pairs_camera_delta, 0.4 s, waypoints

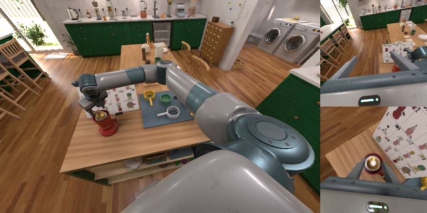R -384 25 655, -36 45 82, 52 -64 57, 65. L -558 -38 172, -31 -30 90, 94 -23 25, 128. Base. Head -36 48. Camera 721, 0 -67 -75

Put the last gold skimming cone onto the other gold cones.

R: position x=+53 y=-41 z=-18 rotation rx=-0.4 ry=+2.6 rz=+2.1 | L: position x=+0 y=+0 z=+0 rotation rx=+0.0 ry=-0.1 rz=+0.0 | head pan=+0.1 tilt=-0.1
